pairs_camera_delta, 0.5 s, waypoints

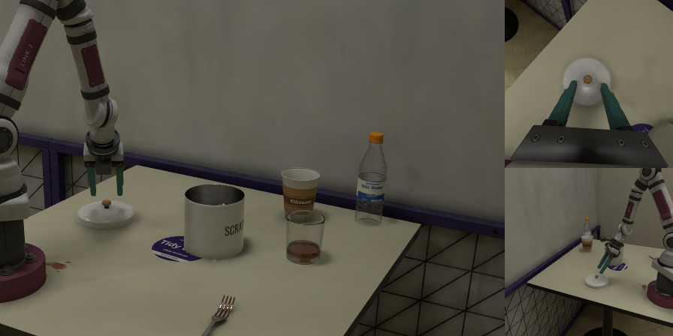R -326 49 1665, -10 66 75, 99 -1 14, 46. Camera 1432, 4 -94 -33

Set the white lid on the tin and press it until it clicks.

position x=-4 y=+18 z=+21 rotation rx=+0.1 ry=-0.1 rz=+0.0 grip=-10
